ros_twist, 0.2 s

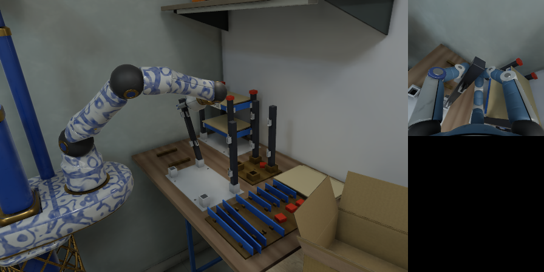R 511 34 294, -4 93 -37, 99 9 11, 14, tips 0 -22 146, 6 10 142, -5 10 141. Base. Camera -27 -1020 649, 47 79 -40, 84 -53 -7

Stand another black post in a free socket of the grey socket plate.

twist: {linear: {x: 0.042, y: -0.046, z: -0.008}, angular: {x: 0.08, y: 0.09, z: -0.02}}
gripper: {position: 0.011}
thumb: {thumb_x: 0.000, thumb_y: 0.000, thumb_z: 0.000}
index: {index_x: 0.000, index_y: 0.000, index_z: 0.000}
middle: {middle_x: 0.000, middle_y: 0.000, middle_z: 0.000}
cmd_vel: {linear: {x: 0.000, y: 0.000}, angular: {z: 0.00}}
